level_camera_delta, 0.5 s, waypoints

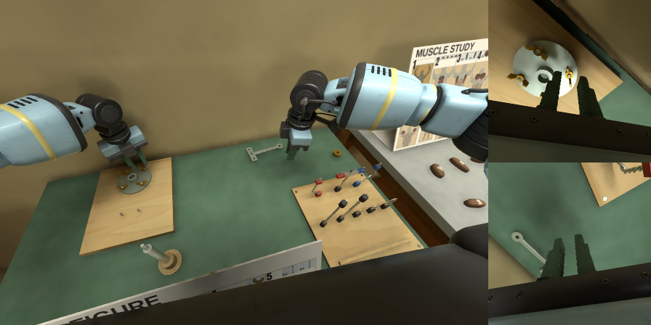R 144 428 371, 0 100 -1, -4 -1 -100, 17. L -349 476 367, 0 100 -1, 75 1 66, 25. Base. Head -10 52. Camera 529, 0 79 62, 100 0 0

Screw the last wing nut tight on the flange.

R500500500 L500512500500487500475
